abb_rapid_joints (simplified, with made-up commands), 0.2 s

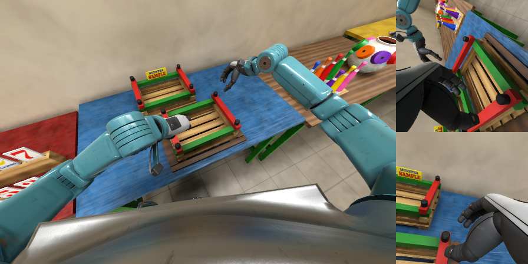R joints 57 40 -47 87 57 -59 44, 607 -194 211, 1 44 -90, 100 -3 0, 51, tips 15 14 125, 21 79 125, 4 80 125. L joints 41 22 -58 138 18 -98 4, 375 40 216, 40 21 -89, -48 88 0, 51, tips 15 -14 124, 21 -80 125, 4 -80 125. Torso joints 368. Base. Camera 117 -9 609, 52 -7 -85, -13 -99 0
T_ROB_R: MoveAbsJ [56.6,39.8,-46.8,86.8,56.8,-58.6,43.5], v10, fine, tool0;
T_ROB_R: g_MoveTo 51.0;
T_ROB_R: Set_thumb [15.1,13.5,124.7];
T_ROB_R: Set_index [21.1,79.5,125.3];
T_ROB_R: Set_middle [3.6,79.6,125.2];
T_ROB_L: MoveAbsJ [40.8,21.7,-57.6,137.7,17.7,-97.5,3.5], v10, fine, tool0;
T_ROB_L: g_MoveTo 51.0;
T_ROB_L: Set_thumb [15.4,-14.2,124.3];
T_ROB_L: Set_index [21.5,-80.1,125.3];
T_ROB_L: Set_middle [4.3,-80.2,125.1];
Set_torso [367.8];
Set_base [0.0,0.0,0.0];

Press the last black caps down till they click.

T_ROB_R: MoveAbsJ [53.8,48.0,-43.7,95.2,61.2,-60.4,43.8], v300, fine, tool0;
T_ROB_R: g_MoveTo 63.2;
T_ROB_R: Set_thumb [15.4,7.2,124.6];
T_ROB_R: Set_index [21.1,85.9,125.2];
T_ROB_R: Set_middle [4.4,85.8,125.6];
T_ROB_L: MoveAbsJ [43.0,20.8,-56.1,137.0,20.2,-98.9,3.3], v80, fine, tool0;
T_ROB_L: g_MoveTo 62.7;
T_ROB_L: Set_thumb [15.5,-7.7,124.7];
T_ROB_L: Set_index [21.4,-85.3,125.7];
T_ROB_L: Set_middle [4.4,-86.5,125.2];
Set_base [-0.1,0.1,0.0];
